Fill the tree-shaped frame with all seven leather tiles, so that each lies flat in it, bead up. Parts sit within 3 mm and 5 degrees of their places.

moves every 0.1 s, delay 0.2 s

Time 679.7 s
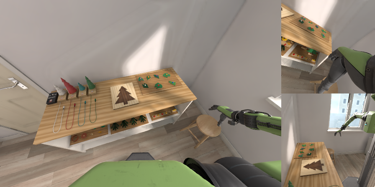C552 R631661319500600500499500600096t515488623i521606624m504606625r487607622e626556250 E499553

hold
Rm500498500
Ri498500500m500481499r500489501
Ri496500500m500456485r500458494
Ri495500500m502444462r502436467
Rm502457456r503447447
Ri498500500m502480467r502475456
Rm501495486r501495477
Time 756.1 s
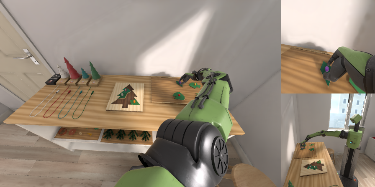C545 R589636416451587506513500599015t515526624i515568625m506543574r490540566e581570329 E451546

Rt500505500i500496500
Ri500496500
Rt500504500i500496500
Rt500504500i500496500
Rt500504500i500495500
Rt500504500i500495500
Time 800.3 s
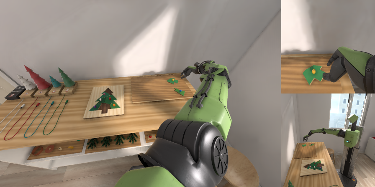C545 R590623422448585510519500598016t516525624i515568625m507544574r490540566e579566332 E451546

hold
R494502501500499500500
R488506501499499501500
R481509502498499502500
R477510502498498502500
R475511502
R477512502499499501500
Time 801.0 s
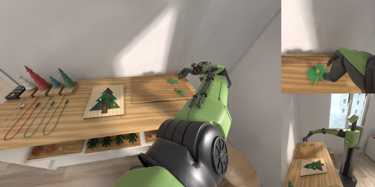C545 R584626422446584507517502599016t516525624i515568625m507544574r490540566e578565332 E451546

R483512502500500500500
R491511502502502499500
R496509502502502499500
R498507502502502499500
R499504502501502499500
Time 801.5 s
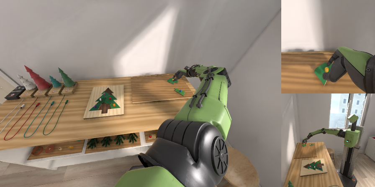C545 R575633424446584508517502599016t516525624i515568625m507544574r490540566e578565332 E451546

R500502501501501499500
R500501500
hold
hold
Rt499502501i500496500
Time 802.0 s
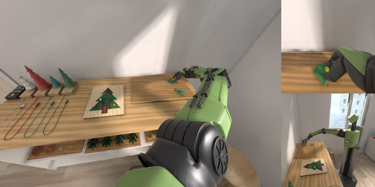C545 R575635424447584510519500598016t516525624i515568625m507544574r490540566e579566332 E451546

Rt499503501i500495500
Rt499504500i500495500
Rt500506500i500494500
Rt500505500i500494500
Rt500504500i501494500
Rt500505500i501494500
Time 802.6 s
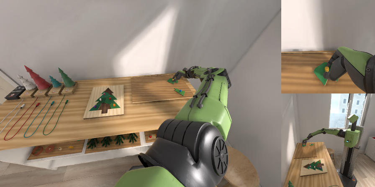C545 R575635424447584510519500598009t515529624i515563626m507544574r490540566e579566332 E451546

Rt500504499i500496499
Rt501509497i501492497m500500498r500500498
Rt501514495i502487494m500500497r500500497
Rt502515495i503486494
Ri503485495m500500497r500500497
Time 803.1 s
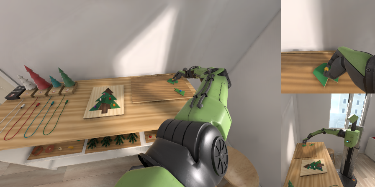C545 R575635424447584510519500598004t515532625i516558626m507544574r490540566e579566332 E451546

Rm500500497r500500497
Rm500500497
Rm500500497r500500497
R500499500
R500496500499500500500m500500497r500501497
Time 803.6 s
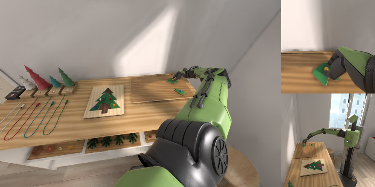C545 R575635424447584510519500598002t515533624i517558626m507544569r490540561e579566332 E451546

R500491501499499501500
R500485501499498502500m500500497r500501498
R500480503499498502500
R499479512501503502500
R498482521505510501500m500501498r500501499
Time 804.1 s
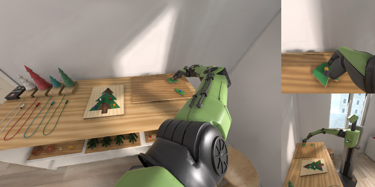C545 R575631425446584508517502598003t515533624i517558626m507544565r490541557e578565332 E451546

R498487526508513501500
R498493525510515501500
R499497521511515501500
R499497519511515501500t503515495
R499496516511515501500
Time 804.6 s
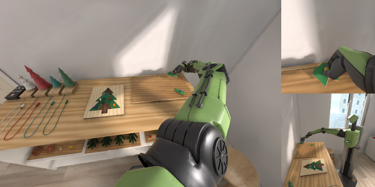C545 R575623436447581526534493594003t515533624i517558626m507545562r490543556e576562334 E451546

R499497514511515501500
R499498511510515501500
R499499509510516501500
R499499506509516501500
R498499503508517501500
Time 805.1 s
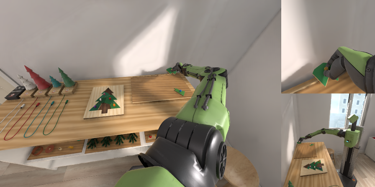C545 R575621445456572554558476578003t516533624i517558626m507545562r490543556e578566332 E451546

R496499501506517501500
R495499500505517501500
R495499498503518501500
R494499496501518502500
R493498494500518503500t503514496i501485494r500501500
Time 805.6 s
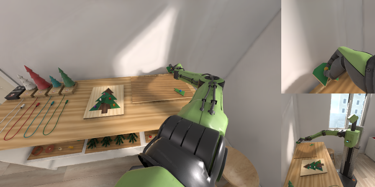C545 R574621448476563574579469552003t516533624i517558626m507545562r490543556e577576330 E451546

R494498491499518504500
R494498489497518504500
R495498488496517504500
R495499487496517505500
R496500485495517506500
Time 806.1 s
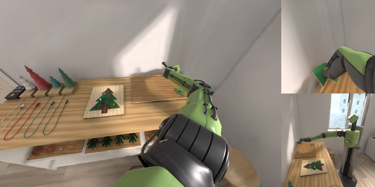C545 R571620444498563578594474523003t517533624i516557626m507545562r490543556e571586332 E451546

R497500484495517506500
R498500484495516506500
R498501483495516506500
R499502481495516506500
R500502481495517506500
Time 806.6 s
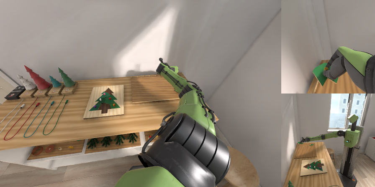C545 R570620436514570570599485494003t517533624i516557625m507545562r490544556e563591335 E451546

R500503480496517506500
R500503479496517505500
R499504479496517505500
R499504478496517505500t500515495i502486495
R499504478497517504500
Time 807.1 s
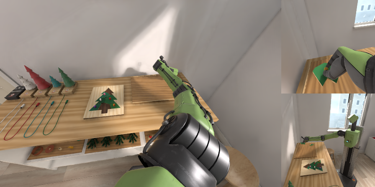C545 R570622425526578557593494465003t517533624i516557625m507545562r490544556e556593337 E451546

R498503482497514503500
R498502486498510502500
R499500493499505501500
R500500497
hold
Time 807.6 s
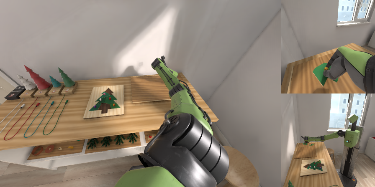C545 R569624415535583544581498441003t516533624i516557626m507545562r490544556e551593339 E451546

R500500500500500500500
hold
B494500502
B483500506
B470500511
B459499516
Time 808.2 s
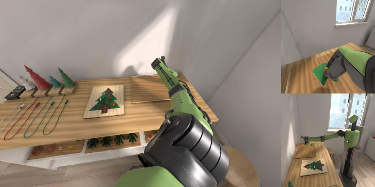C546 R569625414535583543580497440003t516533624i516557626m507545562r490544556e552593339 E451546

B450499520
R500499499 B443499521
B438499522
R500499499 B436498524
B435498525
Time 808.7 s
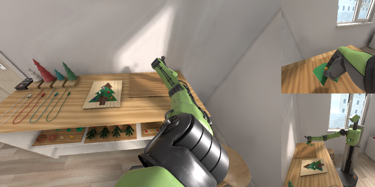C545 R569625414535583543580497440003t516533624i516557626m507545562r490544556e552593339 E451546

B437498523
B441499520
B448499517
R501500501 B457499515
R500500501 B468499513
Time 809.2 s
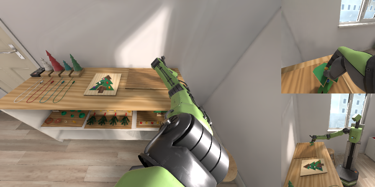C545 R569624415535583544580498440003t516533624i516557626m507545562r490544556e551593339 E451546

B479500507
R498501501 B491500503
Rt500514495i503485494 B499500506
B503500516
B505500530
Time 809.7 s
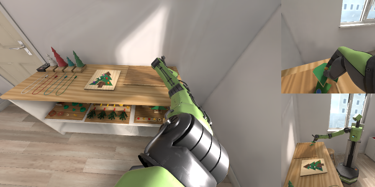C545 R569624415535583544580498440003t516533624i516557626m507545562r490544556e551593340 E451546

R498499499 B507500542
B509500553
R498500500 B510500561
B511500568
B512501573
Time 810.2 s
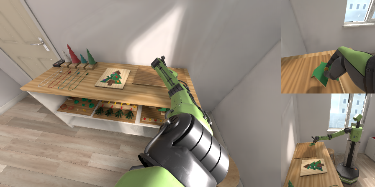C545 R569624415535583544580498440003t514533624i517557625m507545562r490544556e551593339 E451546

R499499499 B513501578
B513501579
B512501577
R500499500500499500500 B512501575
Rt503515496i501486495 B512501570
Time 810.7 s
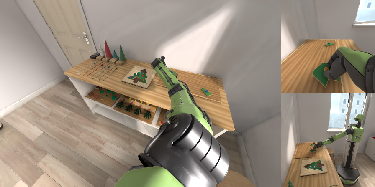C545 R569625414535583544580498440003t514533624i517557625m507545562r490544556e551593339 E451546

B511501563
B509500554
R501500499 B507500543
B505500532
R502499499 B503500520
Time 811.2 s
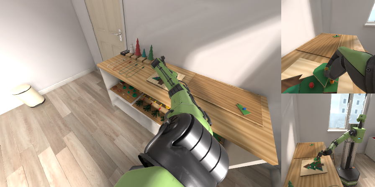C545 R569624415535583544580497441003t515533624i516557626m507545562r490544556e552593339 E451546

B502500508
R502499500500501500500
hold
R500500500
hold
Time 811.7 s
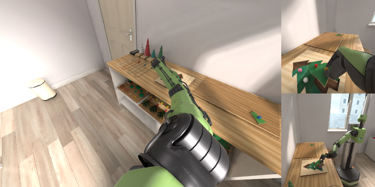C545 R569624414535583543580497440003t515533624i516557626m507545562r490544556e551593339 E451546

hold
R497502501500500501500
R494505502500500503500
R493509503500500503500
R494512502500499502500
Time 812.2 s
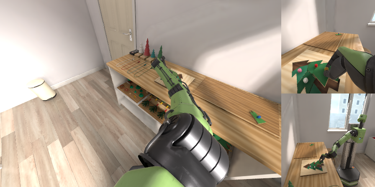C545 R568625415534583543580498440003t515533624i516557626m507545562r490544556e551593339 E451546

R496512501
R499509500500500501500
R500506500
R500503500
hold
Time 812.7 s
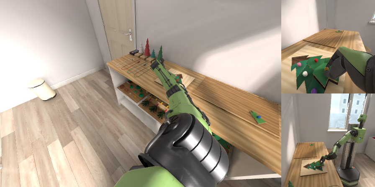C545 R566631416531584543580501440003t515533624i516557626m507545562r490544556e548595339 E451546

hold
hold
R499500500
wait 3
R500501499
R499502499
R498503500
R499504500
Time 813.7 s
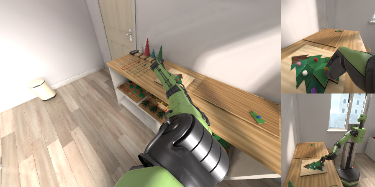C545 R566632416531584543580501440003t515533624i516557626m507545562r490544556e548595339 E451546

R499504500
R500504500500500500500
R500505500
R499506499
R499505499500500500500
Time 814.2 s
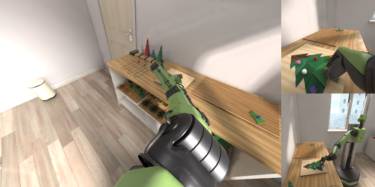C545 R566633416531584544580502441003t516533624i516557626m507545562r490544556e547596339 E451546

hold
hold
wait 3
R500500501
Rt501511497i502489496
Rt500504499i500496499
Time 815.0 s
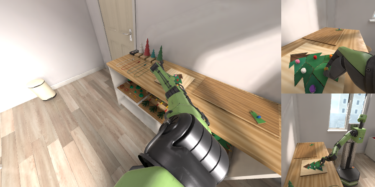C545 R566635416531584544580502441003t516533624i516557626m507545562r490544556e547597339 E451546

Rt500499500i500501500
Rt500498500i500502500
Rt500497500i499503500
Rt500496500i499504500
Rt500493500i499509500m500499505r500498504
R500499500t500496500m500499504r500497506
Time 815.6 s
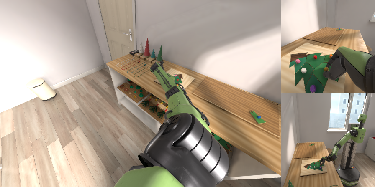C545 R566635416531584544580502441008t515530625i515560626m507545562r490544556e547597339 E451546

Ri500505500m500499508r500497507
Rm500500503r500499505
Rr500500504
Rm499500502
Rr500500502
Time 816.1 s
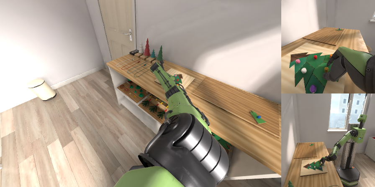C545 R566635416531584544580502441016t515525625i515568626m507544569r490540564e547596339 E451546

hold
R500498500m500500502
R500495500m500500502
R500491500m500500502
R501489499502499497500m500500502
R502488497504497494500
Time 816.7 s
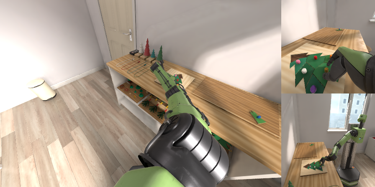C545 R566634416531584544580502441016t515525625i515568626m506543572r490540566e547596339 E451546

R501491494506495492500
R499494491507493490500
R496496488508491489500
R494497486508490490500
R491500483507489491500
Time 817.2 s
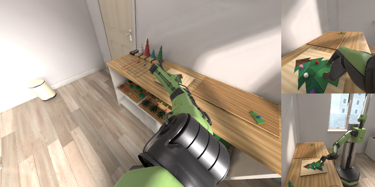C545 R566629414537576553584497446015t515525625i515568626m506543573r490540566e555598335 E451546

R488501481505488492500
R489502483504490494500
R492502487502493497500
R495502493501496499500
hold
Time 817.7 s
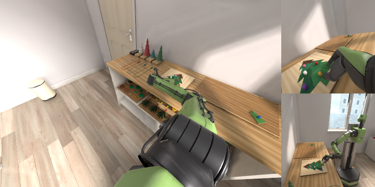C545 R561628406535563569592488464015t515525625i515568626m506543574r490540566e568598327 E451546

R500500500500500500500
hold
R500499501499500500500
R496495509497501502500
R494491516494501503500
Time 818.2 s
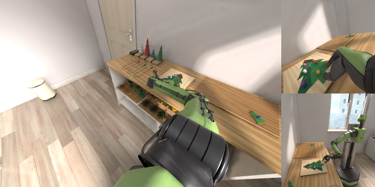C545 R560628404533562571593487467015t515525625i515568626m506543574r490540566e570598326 E451546

R499493515494501502500
R507497507496502499500
R516501493502501494500
R522504481508500490500
R521506476509500490500
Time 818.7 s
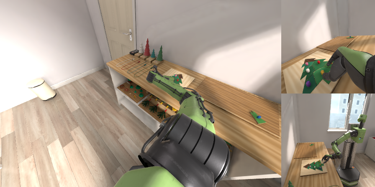C545 R561626409534568565593486465015t515525625i515568626m506543574r490540566e565598329 E451546

R515506479507500493500
R508504488504500496500
hold
hold
R499500500
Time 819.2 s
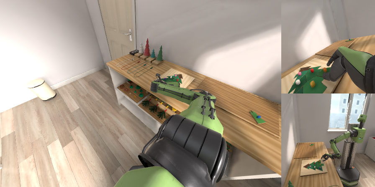C545 R570628400542555572591478464015t515525625i515568626m506543574r490540566e575593324 E451546

hold
hold
hold
R499500499
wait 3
B501500498
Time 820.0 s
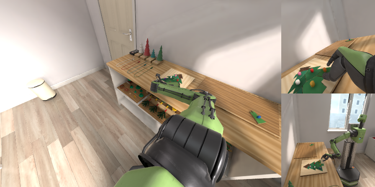C545 R569628400542555572591478464015t515525625i515568626m506543574r490540566e575593324 E451546

B503500491
B507500480
B511500469
B514499459
R501501501 B517499450
R501500500 B520499442
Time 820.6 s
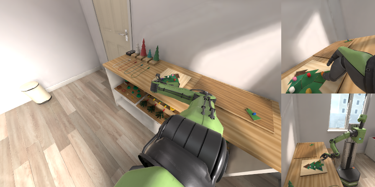C545 R569628400542555572591478464015t515525625i515568626m506543574r490540566e575593324 E451546

B523499436
R500500500 B524498430
B526498425
B527498423
B528498422
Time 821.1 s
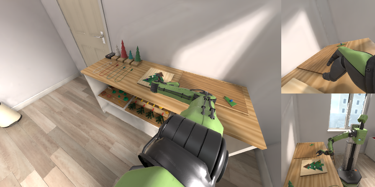C545 R570628400542555572591478464015t515525625i515568626m506543574r490540566e576593324 E451546

B528498420
B528498421
B527498423
B525498427
B523498433
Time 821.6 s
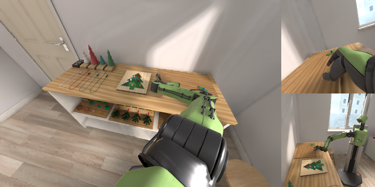C545 R570629400542555572591478464015t515525625i515568626m506543574r490540566e576593324 E451546

B521498440
B518499448
B515499456
B512499464
R499499499 B509499474
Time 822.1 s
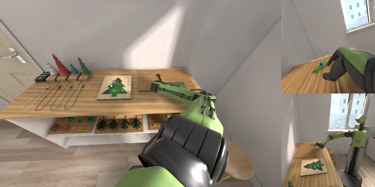C545 R570629400542555572591478464015t515525625i515568626m506543574r490540566e575593324 E451546

B505499485
R499499500
hold
hold
hold
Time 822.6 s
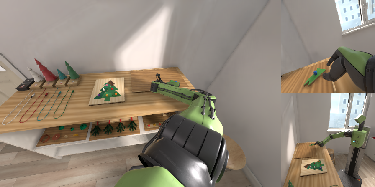C545 R570628400542555572591478464015t515525625i515568626m506543574r490540566e575593324 E451546

hold
hold
hold
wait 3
R502498505500502501500
R505496511499505502500
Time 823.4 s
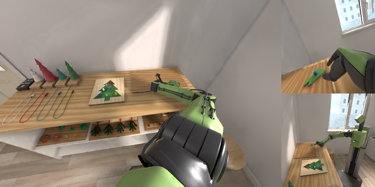C545 R570628400542555572591478464015t515525625i515568626m506543574r490540566e575593324 E451546

R507496516499507504500
R509496519498508505500
R509496518497509506500
R509496516497509507500
R507498514497508507500
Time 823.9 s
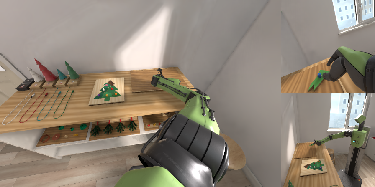C545 R573627407546560566587483454015t515525625i515568626m506543574r490540566e570595327 E451546

R506500512497507507500
R505501510496506508500
R503501509496505508500
R501502508495505508500
R500503507495505509500
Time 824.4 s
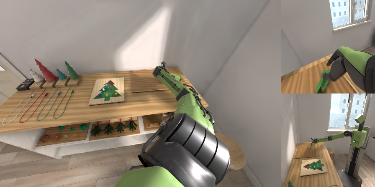C545 R577627414545571555582492443015t515525625i515568626m506543574r490540566e561596333 E451546

R499504507495504509500
R497505505495503509500
R498507503496502507500
R500509501498502504500
R502510500499501502500
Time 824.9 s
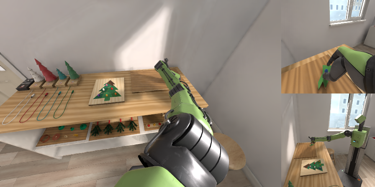C545 R576630417536582544578499438015t515525625i515568626m506543574r490540566e552593339 E451546

R503509499
R502506499
R501504499500500500500
hold
hold
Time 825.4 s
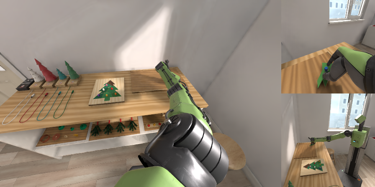C545 R577634417535584542577500437015t515525625i515568626m506543574r490540566e549593340 E451546

hold
hold
hold
R501499500
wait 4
R501500500t500505500i500494500
Rt499506500i500493500
Ri500493500
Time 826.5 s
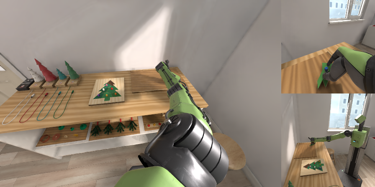C545 R577634417535584542577500437015t515525625i515568626m506543574r490540566e549593340 E451546

Rt500505500i501492500
Rt500505500i501493500
Rt500505500i501492500
Rt501504499i501494498
Rt501509497i502489496m500500498r500500498
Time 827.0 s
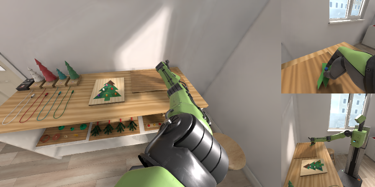C545 R578634417535584542577500437004t515532625i516559627m506543574r490540566e549593340 E451546

Rt502515494i503485493m500500497r500500497
Rt501516494i502485494m500500497
Rt501517495i502484494m500500497r500500497
Rm500500497r500500497
Rt502516495m500500497
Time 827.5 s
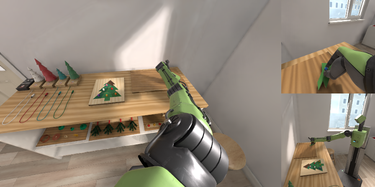C545 R578635417535584542577500437002t515533624i517557626m506543571r490540563e549593340 E451546

Rm500500497r500500497
hold
R500499499m500500497r500501497
R500496499
R500492500499500500500
R500486501m500501498r500501498
